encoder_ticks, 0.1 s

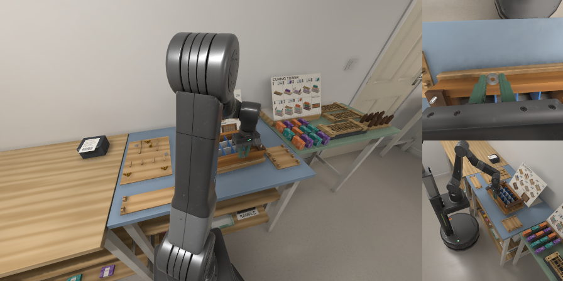R joints 35 27 92 0 61 141, 386 -307 984, 0 0 -100, -6 100 0, 22. Torso joints 437. Base. Camera -86 -23 1490, 76 -20 -62, -26 -97 0
2446,2353,3090,2050,2746,3658,22,437,0,0,2048

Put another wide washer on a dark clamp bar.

2466,2377,3031,2050,2783,3639,20,437,0,0,2048
